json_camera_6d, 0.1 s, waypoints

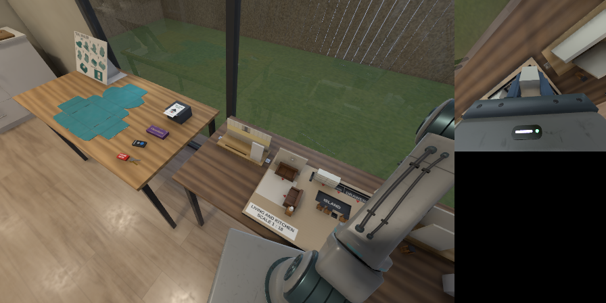R 670 125 700, 0 62 78, 39 72 -57, 32. Base. Camera 777, 0 -63 -78
{"arm": {"position": [0.670, 0.125, 0.700], "rotation": [0.922, -0.304, 0.241, 0.388, 0.723, -0.572], "gripper": 0.032}, "base": [0.000, 0.000, 0.000]}

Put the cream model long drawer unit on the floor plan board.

{"arm": {"position": [0.657, 0.134, 0.715], "rotation": [0.976, -0.165, 0.141, 0.217, 0.762, -0.610], "gripper": 0.020}, "base": [0.000, 0.000, 0.000]}
